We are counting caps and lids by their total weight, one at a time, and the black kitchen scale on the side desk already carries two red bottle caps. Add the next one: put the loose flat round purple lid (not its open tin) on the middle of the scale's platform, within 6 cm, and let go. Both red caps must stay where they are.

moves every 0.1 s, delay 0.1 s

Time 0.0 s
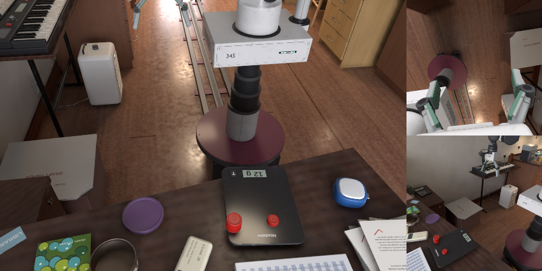C543 R472596467500600500401500484126e550476547

hold
R500501494
R500504486
R499507471
R498511457
R498514445
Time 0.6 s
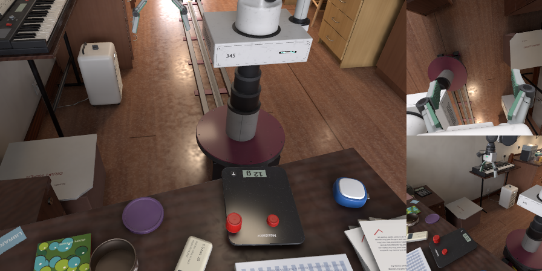C543 R472598460500600500401500484126e545477542

R498516437
R498517433
R498517431
R498517431
R498517431
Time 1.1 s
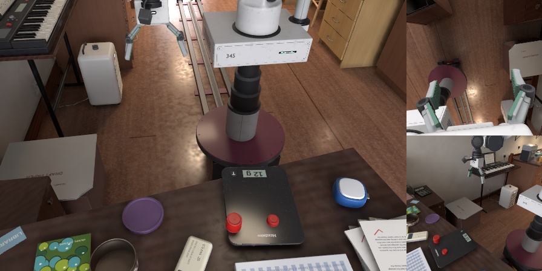C543 R471604432500600501401500484126e533483522

R498518431
R498519431
R498520432
R498521432
R498523433
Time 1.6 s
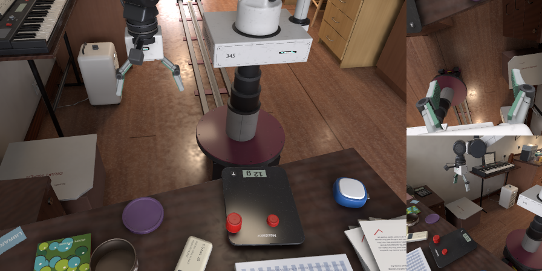C543 R470612403500600501401500484126e525494500

R498525433
R498528435
R498530436
R498533439
R498535442
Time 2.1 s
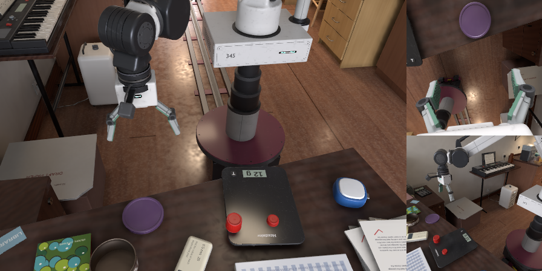C543 R469624376500600501401500484126e519511479

R498534450
R499533458
R499528469
R499523478
R499515486
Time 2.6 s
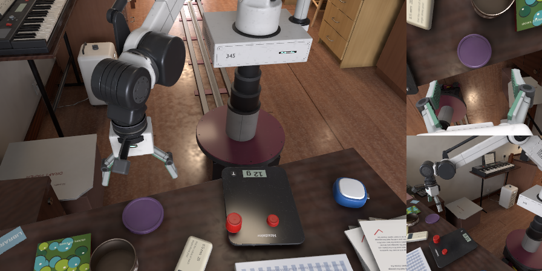C543 R468638359500600501401500484126e516528466

hold
hold
hold
R500501500
R500508497
R500517493
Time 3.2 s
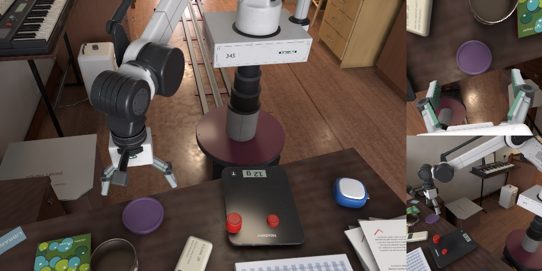C543 R468639357500600500401500484126e516531464

R501529490
R501537489
R501538491
R500534493
R500526496
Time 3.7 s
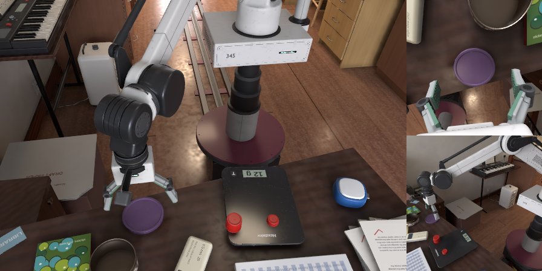C543 R468653353500600500401500484126e514541459

R500519498500500500460
R500512499500500500460
R500506500500500500460
R500503500500500500465
hold
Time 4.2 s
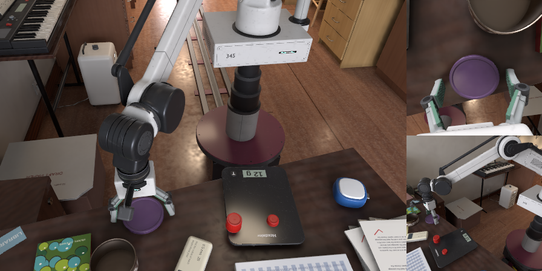C543 R468658353500600500401500484100e514544458

hold
hold
hold
R501492500
R502482500
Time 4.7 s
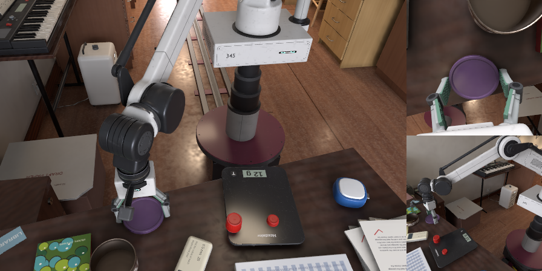C543 R468658353500600500401500484094e514544458

R508468501
R516459503
R530460505
R544465507
R556478508
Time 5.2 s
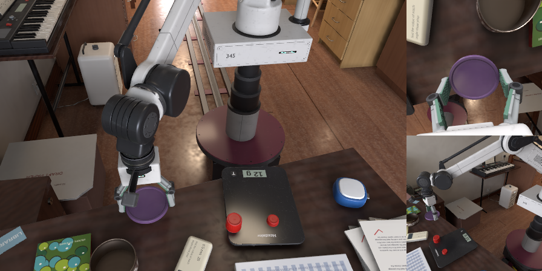C543 R475645354500600500401500484094e519532462

R563488508
R566496509
R566498509
R567500510
R566500510
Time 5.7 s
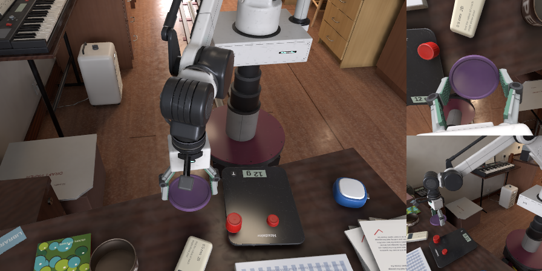C543 R501640357499600500401499484094e532521465

R564501509
R560502509
R552505507
R543507506
R530510504
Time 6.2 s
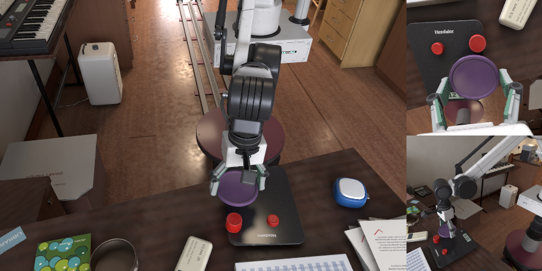C543 R526641361499600500401499484094e543517467

R519511503
R510509502
hold
hold
hold
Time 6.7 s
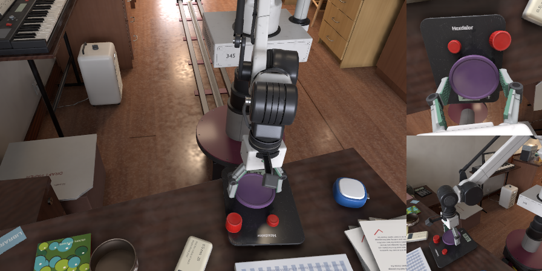C543 R533645362500600500401500484094e545517466

R500508501
R500516502
R500522502
R500522502
R500517501
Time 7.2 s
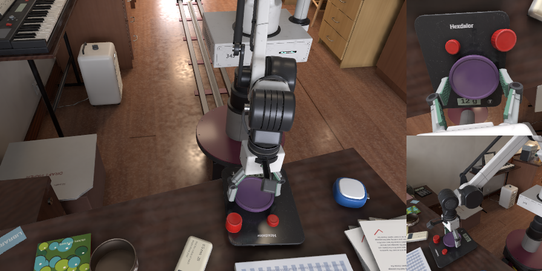C543 R533651362500600500401500484094e544520464

R500513501
hold
hold
hold
hold
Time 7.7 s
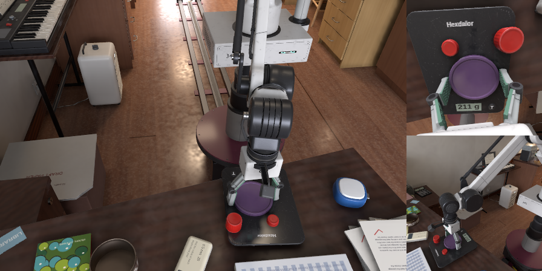C543 R533654363500600500401500484094e544522463

R500501500500500500516
hold
hold
hold
R500499500
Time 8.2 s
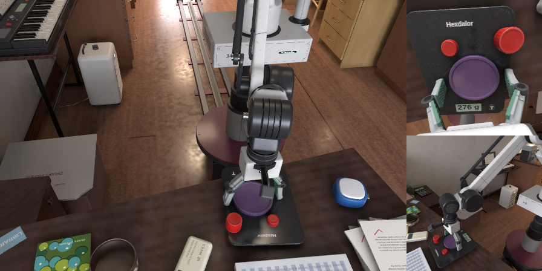C543 R533654363500600500401500484110e544522463

R500492500
R500482500
R500468500
R500457500500500500516
R500449500
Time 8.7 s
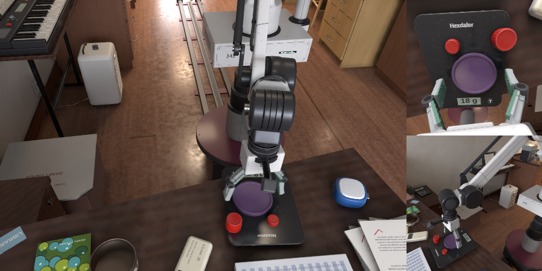C543 R533645363500600500401500484112e545517466

R500447500
R500454500
R500464500
R500478500
hold
